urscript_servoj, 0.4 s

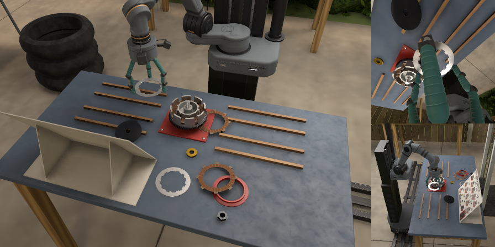R joints 79 -59 19 98 -19 75 -31, 418 -263 134, 0 4 -100, -20 -98 -4, 116. Torso joints 725. Base. Camera 1309 147 893, -68 -21 -70, -27 96 -2
servoj([1.3779, -1.0275, 0.3265, 1.7132, -0.3285, 1.3144, -0.5327])
rq_move(24)
set_torso([0.725])
set_base([0.000, 0.000, 0.0000])

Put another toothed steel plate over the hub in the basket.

servoj([1.2328, -1.1631, 0.2009, 1.8207, -0.3407, 1.3135, -0.1942])
rq_move(47)
